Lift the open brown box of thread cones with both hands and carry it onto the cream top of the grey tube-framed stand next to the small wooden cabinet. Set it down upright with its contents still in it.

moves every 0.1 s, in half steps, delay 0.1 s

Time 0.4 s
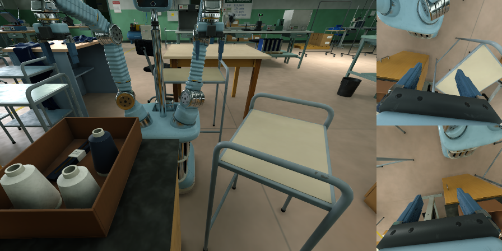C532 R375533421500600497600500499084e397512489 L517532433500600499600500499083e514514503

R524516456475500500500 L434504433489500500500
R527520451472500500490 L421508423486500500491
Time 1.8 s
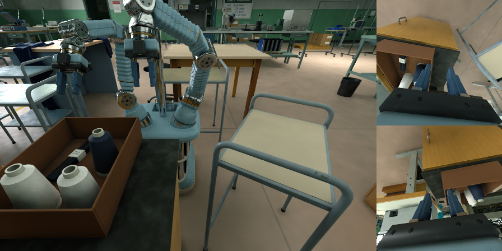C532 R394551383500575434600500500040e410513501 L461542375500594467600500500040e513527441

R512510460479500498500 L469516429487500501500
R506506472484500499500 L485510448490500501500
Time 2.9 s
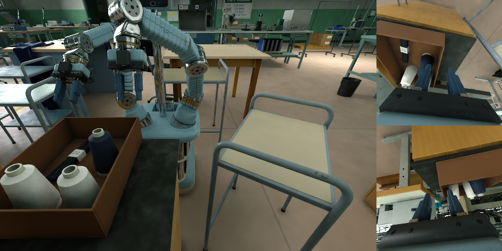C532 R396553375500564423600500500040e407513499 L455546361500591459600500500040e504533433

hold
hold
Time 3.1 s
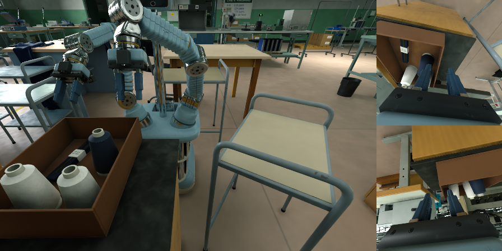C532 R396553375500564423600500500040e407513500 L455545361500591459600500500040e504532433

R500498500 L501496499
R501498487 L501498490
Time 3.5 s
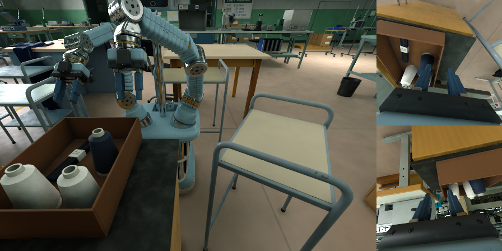C532 R396553374500564423600500500040e407513499 L455545360500591459600500500040e503533432

R503518435 L505528445
R503528426e488500422 L505548442
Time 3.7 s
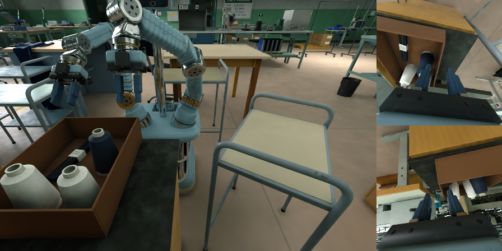C532 R396554369500564423600500500040e406513494 L455546356500591460600500500040e500535430

R502536428e492504424 L502562448
R502538439e493506433 L503568460
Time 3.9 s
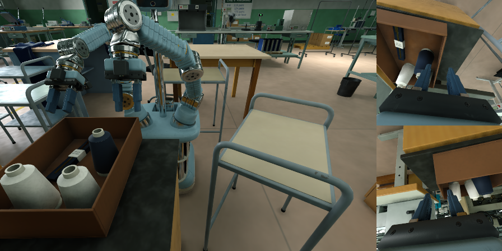C532 R396557362500565424600500500040e405512486 L455551350500592460600500500040e499538427

R502534456e496506448 L502564473
R502526470e497506460 L501554487
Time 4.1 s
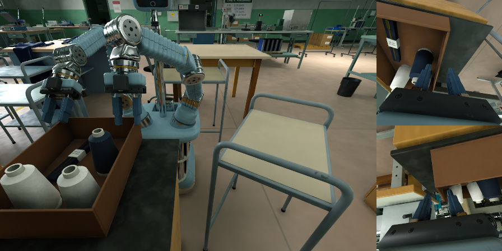C532 R396562354500565424600500500040e404513479 L456559345500592460600500500040e500540425

R502524476e499504467 L500548492
R502520482500498500500e499504473 L501540496
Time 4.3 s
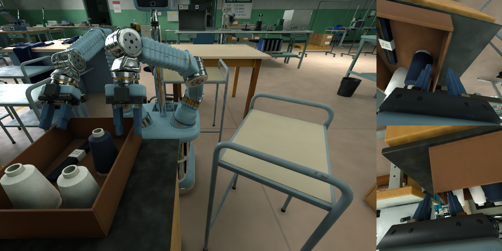C532 R397565351500564423600500500040e404514475 L456565343500591459600500500040e503542424

R501516487 L503534497
R500512492 L501526499
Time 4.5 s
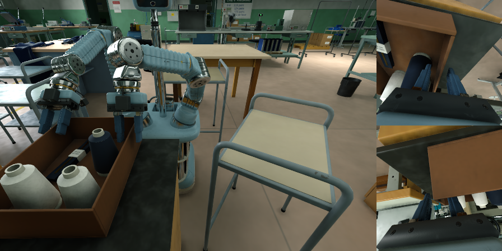C532 R397567349501564423600500501040e404514472 L456570342500591459600500500040e505542423

R501508493 L500522500
hold
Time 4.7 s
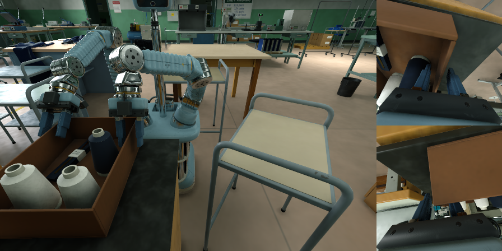C532 R397569347501564424600500501040e404514471 L456573342500591459600500500040e507543423

R500498500 L501502501
hold
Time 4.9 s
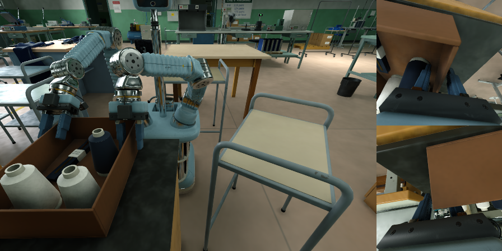C532 R397570347501564424600500501040e404514470 L456575342500591459600500500040e508543423

R500496503500500500460 L501498501500500500460
L500496503
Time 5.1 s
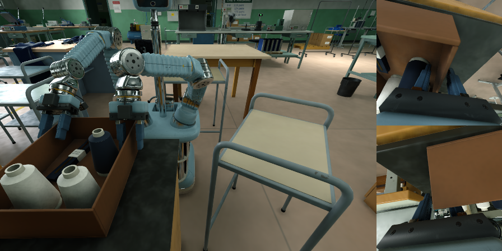C532 R397570347501564424600500501040e404514470 L456575342500591459600500500040e508543423

L500496503
hold
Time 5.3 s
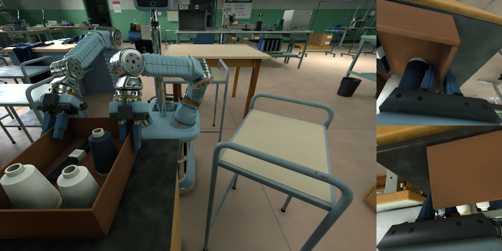C532 R397570347501564424600500501017e404514470 L456575342500591460600500500017e508543423

R499498501
hold
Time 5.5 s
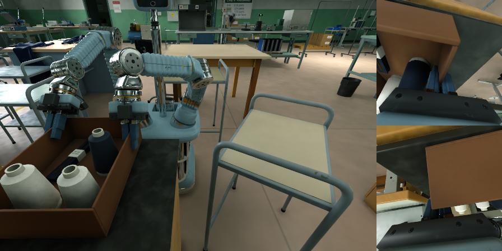C532 R397570347501564424600500501009e404514470 L456575342500591460600500501009e508543423

R499494501 L501492501
R499486501 L501484501e496506496
R499474501 L501474501
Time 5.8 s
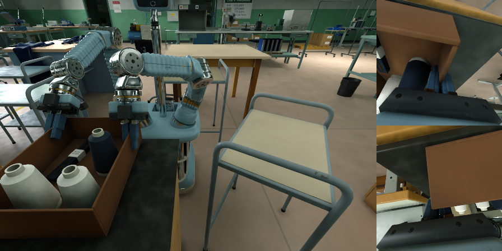C532 R397569347501565424600500501009e404514470 L456575342500592460600500501009e507543423

R499464501 L501464501497500500500
R499462501 L501460501
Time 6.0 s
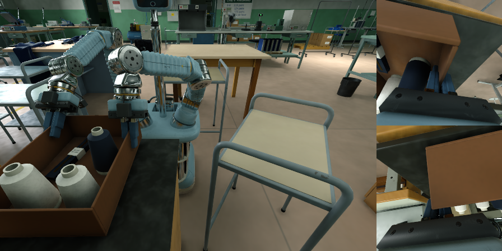C532 R397567347501566425600500501009e405515470 L456572342500592461600500501009e506544422

R499468501 L501466501
R499476501 L500478500
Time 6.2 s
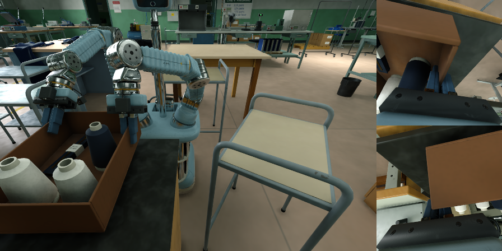C532 R397564347501566425600500501009e405515470 L456569342501592461600500501009e504543422

L500486500
hold
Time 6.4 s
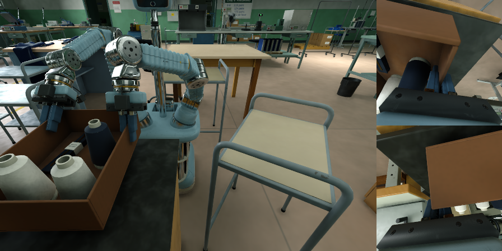C532 R397563347501566424600500501009e405514471 L456568342501592461600500501009e503543423

hold
hold
R508492503497498500500 L511492509497498500500
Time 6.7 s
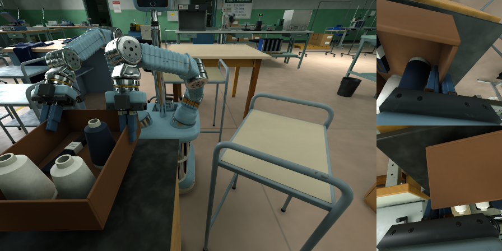C532 R397563347501565424600500501009e405514471 L456568342501592461600500501009e503543423

R521488504497494500500 L524488516497494500500
R535484507496490501500 L539484526496490501500
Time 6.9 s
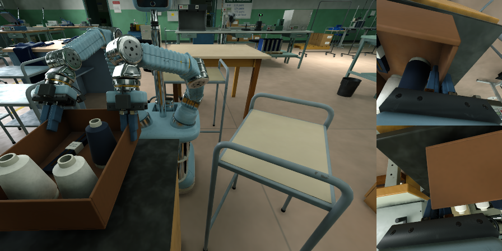C532 R398563347502566425600500502009e405514471 L457567343501592461600500502009e504543423

R548480509496488501500 L549480536496488501500
R564476510497484500500 L565476546497484500500
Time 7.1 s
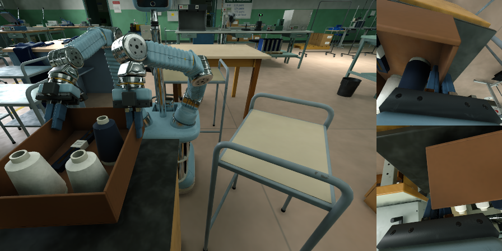C532 R402561348505565424600500506009e405514472 L461567346502592460600500506009e507541425

R576474512497480500500 L576472554497480500500e569466550
R590472512496476499500 L587468563497476500500e573464560
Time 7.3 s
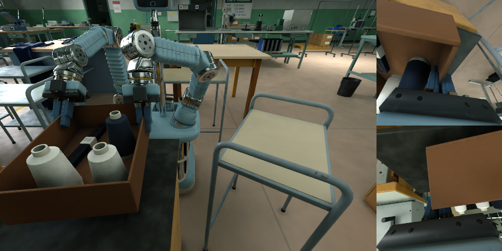C532 R409560348509566425599500512009e405514472 L468565350505592461599500512009e513537429

R599470512496474499500 L594468567497474500500
R605468512496472499500 L597468570497474500500
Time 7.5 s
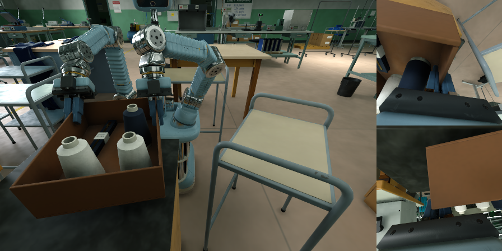C532 R418557350516566426598500521009e405514473 L477562356509592461598500521009e521534434

R606468513496472499500 L597468570497474500500
R609470513496472499500 L596468568497472500500
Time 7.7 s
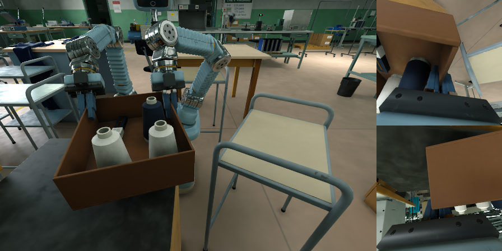C532 R429555351523566428595500530009e406514473 L487560363512592462595500530009e527529443

R613470512496472499500 L596470568497472500500
R616472512496472499500 L597472567497472500500
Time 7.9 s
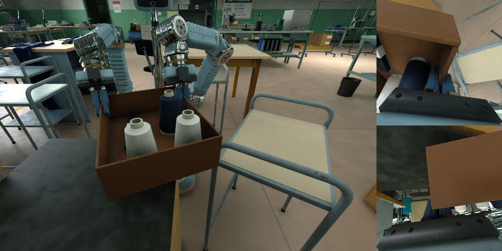C532 R440552352530566431592499540009e407514472 L496557370516592463592500540009e531526452

R616474512496472499500 L594474567499472499500
R617476511496472499500 L594476564499472499500
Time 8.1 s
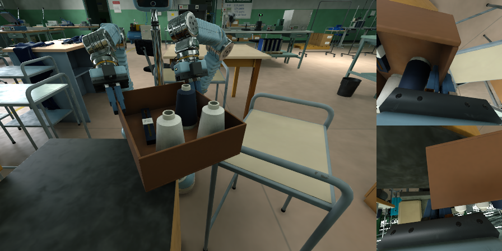C532 R452550353537566434587499549009e411515470 L506555377519592465588500548009e533522462

R617478511496472499500e554516478 L592478561497472497500
R617482511494474497500e564520479 L590480560497472497500
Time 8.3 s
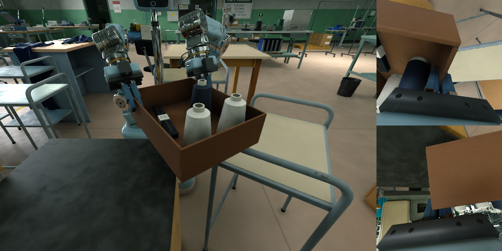C532 R464549354543566438582500557009e415516468 L516553383522592468582500557009e532519472

R620484511496474499500e569526476 L589482558497474497500
R617486511496474499500e565528472 L586486556497474497500
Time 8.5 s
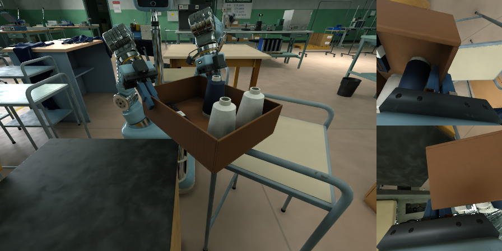C532 R477547355549566443576499565009e421518465 L525552389526592470576500565009e529517481

R616490509496476499500e567534471 L585488551496476499500
R616494512497478497500e568540469 L583492550497476497500
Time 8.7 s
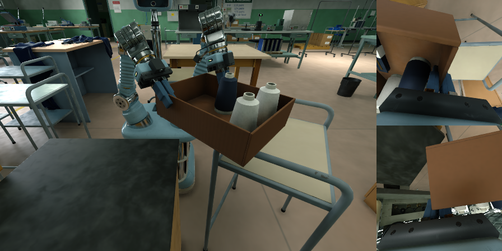C532 R489547356554566447570500572009e428521462 L534552394528592473570500571009e525515487

R616498512497478497500e565546466 L585496549497478497500
R616506512497480497500e561550465 L586504544497480497500
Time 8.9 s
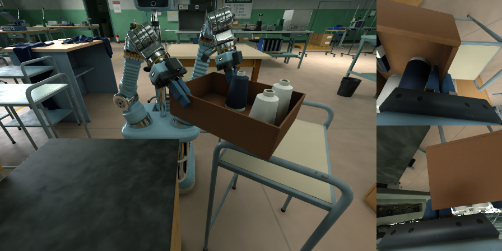C532 R501547358558566452564499577009e435525459 L542552399530592475564500577009e522515491

R614514513497482497500e561556465 L586512541497482497500
R610526515497484497500e555558468 L586524539497484497500
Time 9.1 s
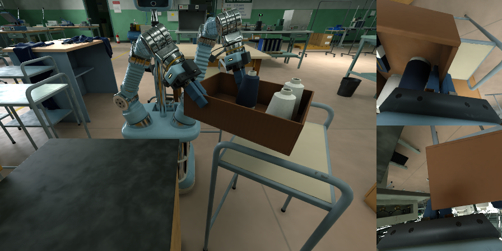C532 R513548359562566456558499581009e442530455 L551553404532592477559500581009e520514494

R606536516497488497500 L586534536497486497500
R597548519497492497500 L585546532
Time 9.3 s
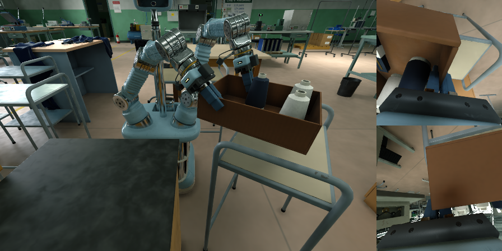C532 R524552361564566460554500584009e448536451 L560557407533592479554500584009e519514496

R590558520 L583556527497496497500
R583566522497498497500 L579564526
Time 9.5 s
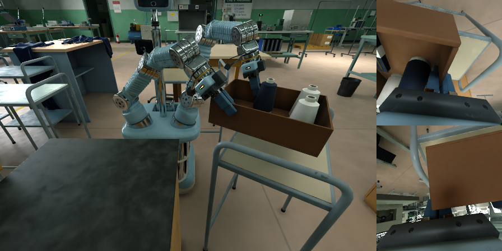C532 R534558363565566461552499586009e453542449 L569562410534592480552500585009e519514496

R575568522 L575568524
R564564519497502497500 L566564522
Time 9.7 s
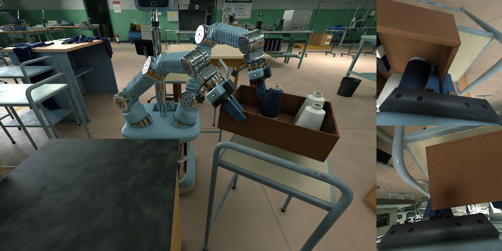C532 R543565365565566462551500586009e457546450 L577570413534592480551500586009e520515496

R554558517 L556558517499502499500
R540548514 L544546513
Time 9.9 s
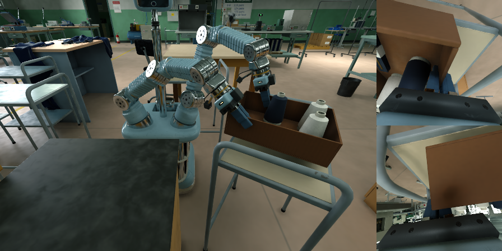C532 R549572367565566461552500586009e461550451 L584577414534592479552500586009e522515495

R530540510 L534540511
R521532507 L523532509
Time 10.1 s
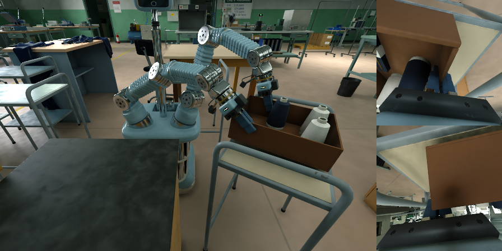C532 R553577368564566461552500585009e464552452 L588582416534592479552500585009e524515494

R513528504497500497500 L514528506
R504522501 L506520503
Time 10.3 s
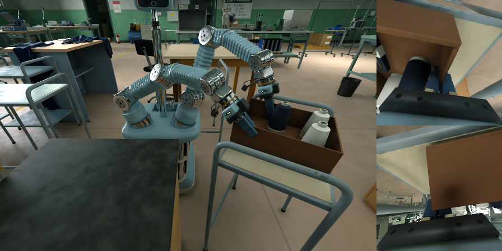C532 R555581369565566461552500585009e466554453 L591586416534592480552499585009e525515493

R499518501499502499500 L500516503
R497512500 L499510501
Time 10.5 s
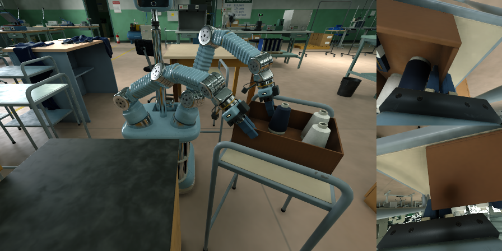C532 R556583369566563460552500585009e466554454 L592588416536591478552500585009e525515493

hold
hold
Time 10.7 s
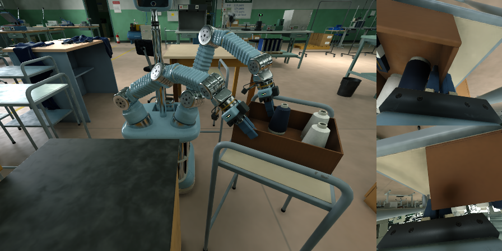C532 R556583370566563459552500585009e466554455 L592588417536591478552500585009e525515493

R497508497501500501531 L499508501501502504531
hold
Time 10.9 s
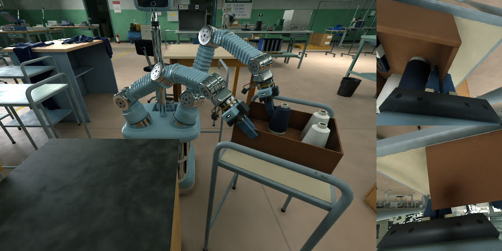C532 R556583370566564459552500585011e466554454 L592588417536591478552500585009e525515493

R499502501 L497504497
L496494499500500500500
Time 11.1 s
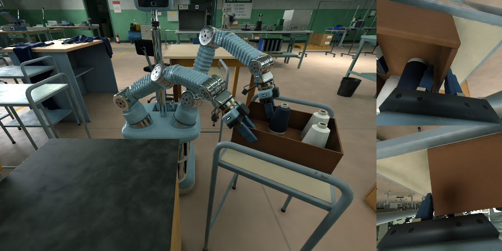C532 R556585369565564460552500585039e467555454 L592590417534591478553500585036e526516492

L496492501
R494488506 L496480501
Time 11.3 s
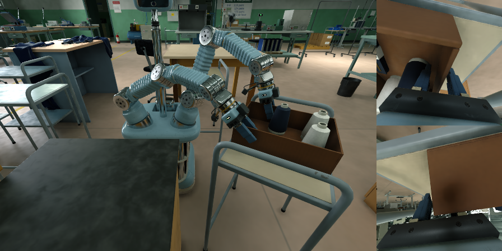C532 R556585369565564460552500585040e467554454 L592590416534591478553500585040e526516492

R487480510 L494464503
R476466515 L487442507
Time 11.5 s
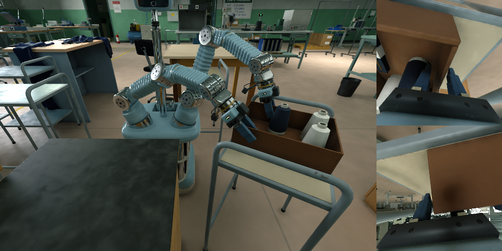C532 R555584370565564460553500585040e466554455 L591588417534591478553500585040e525516493

R463456522 L479426513
R445444535 L465414521e465494524
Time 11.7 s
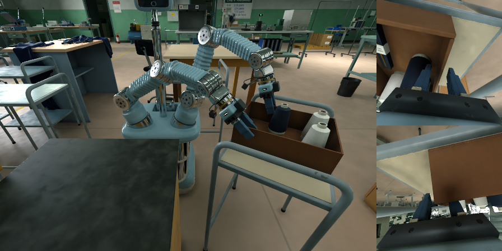C532 R553581371565564460552500585040e465551457 L590582417534591478553500585040e524515494

R430438546500500500520 L452414531500500500520
R419436552 L436422541
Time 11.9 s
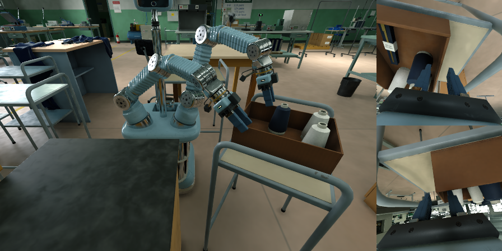C532 R547575375566564460552500585040e462544461 L586573420534591478553500585040e521515497

R415440553500500503540 L429434545500500500540
R419448549500500503529 L430452543500500500533
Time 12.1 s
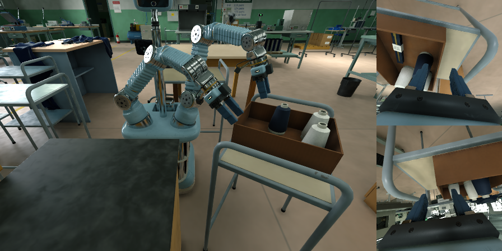C532 R539569380566564460552500585066e457536468 L580566424535591478553501585062e515514501

R429458545501500501521 L438466539501500501525
R447470535 L452478531
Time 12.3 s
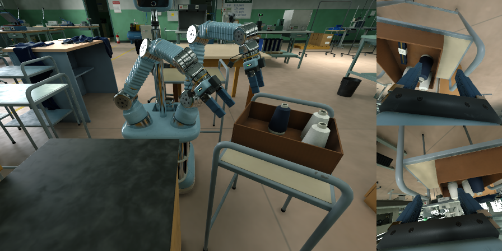C532 R531564385565564460552500585093e451530475 L573561428535591478553500585090e510515507

R463478522e467478521 L467486521
R483488511e483488508 L483494511
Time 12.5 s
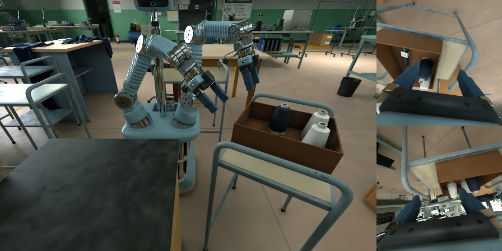C532 R526562388566564460552500585094e446526479 L568559431535591478553500585094e506515510

hold
R499498501
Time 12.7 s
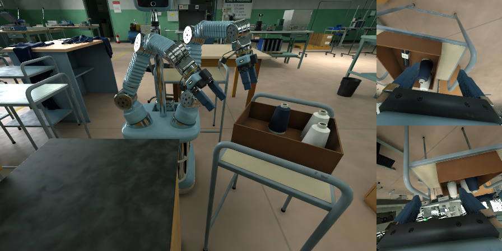C532 R524561389565564460552500585094e444524480 L567559431534591478553500585094e505516511

hold
hold
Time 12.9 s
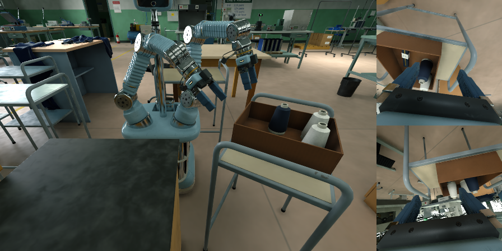C532 R525561389565564460552500585094e444524480 L567559431534591478553500585094e505515511

hold
L497496503
R497496503 L496496501
hold
